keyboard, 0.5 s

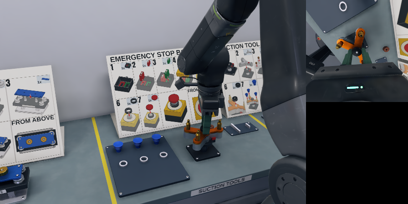R 162 450 699, 0 100 0, 5 0 100, 29. Base. Camera 548, 0 46 89, 100 1 0

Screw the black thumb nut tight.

> e64 x29
